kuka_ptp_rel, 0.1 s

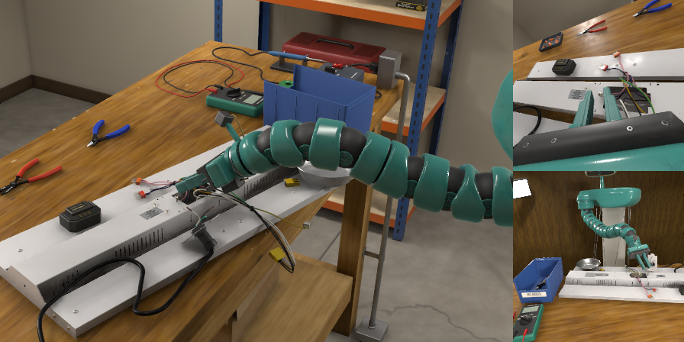R joints -69 25 5 8 -5 -18 -163, 558 580 90, 50 65 -57, 73 -67 -11, 18. Torso joints 641. Camera -632 849 808, 82 -29 -49, -31 -95 3

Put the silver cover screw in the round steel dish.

PTP_REL {A1 0.03, A2 0.50, A3 -0.04, A4 -1.03, A5 -0.48, A6 0.88, A7 0.32}
